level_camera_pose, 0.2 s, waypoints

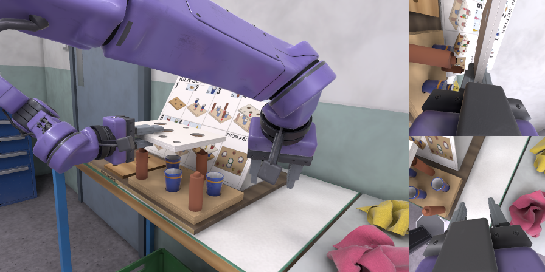R 133 181 448, 11 83 55, 98 0 -21, 52. L -106 160 620, 69 2 72, 1 -100 1, 16. Base. Camera 307, 1 25 97, 100 -6 0
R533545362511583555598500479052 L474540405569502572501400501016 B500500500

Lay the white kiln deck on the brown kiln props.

R533545362512583555598500479052 L481542397570500572500400500000
